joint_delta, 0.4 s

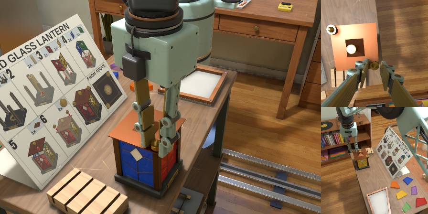R joints -19 51 68 0 61 -146, 948 307 1036, 0 0 -100, 26 97 0, 33. Torso joints 164. Camera 1380 516 1472, -73 -34 -60, -41 91 -1

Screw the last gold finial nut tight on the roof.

R500500501499500276485
